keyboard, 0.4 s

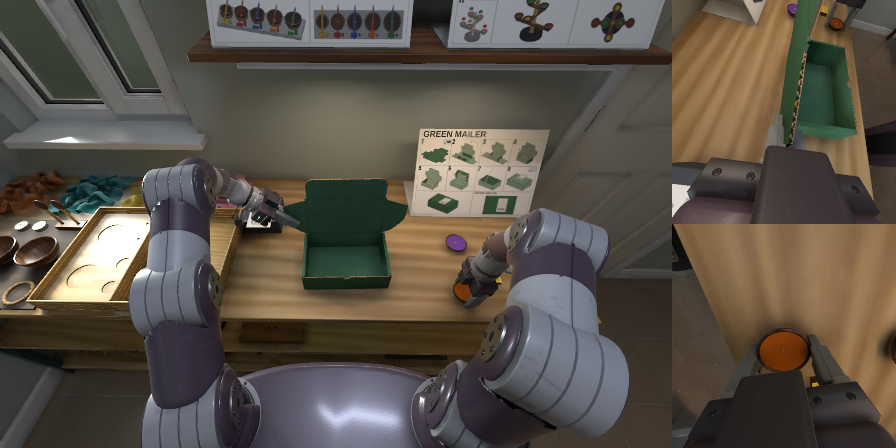R 374 735 358, 0 100 1, -2 -1 100, 67. L -123 619 528, 76 65 -1, 0 -2 -100, 7. Base. Head 0 50. Camera 750, 0 77 64, 100 0 0

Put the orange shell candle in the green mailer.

R> a2 r21 x8 L> x7
